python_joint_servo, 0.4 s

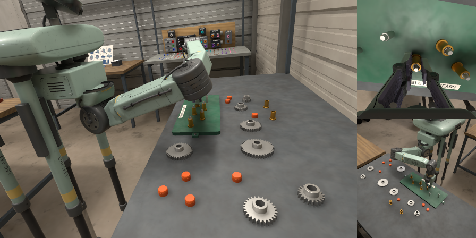R joints 13 107 -75 110 -69 98 -87, 537 310 51, 0 0 -100, 13 -99 0, 15. Torso joints 565. Base. Camera 639 -640 387, -19 89 -41, 98 16 -11
arm.servo_j([0.230, 1.867, -1.315, 1.914, -1.204, 1.704, -1.526])
arm.gripper.move(0.015)
torso.move(0.565)
base.move(0.000, 0.000, 0.000)

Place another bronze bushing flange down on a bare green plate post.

arm.servo_j([0.231, 1.863, -1.321, 1.917, -1.209, 1.699, -1.524])
arm.gripper.move(0.025)
